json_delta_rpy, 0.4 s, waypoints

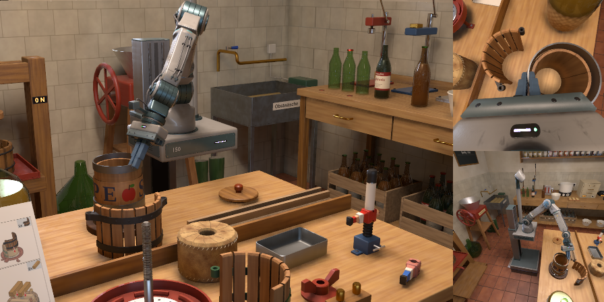R 542 -413 205, 19 -56 -81, -95 -32 -1, 4. Base. Camera 1958 -1068 681, -79 55 -27, 57 82 0

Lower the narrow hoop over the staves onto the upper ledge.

{"arm": {"position": {"x": -0.6, "y": -0.8, "z": 0.0}, "grip": 0.13}}
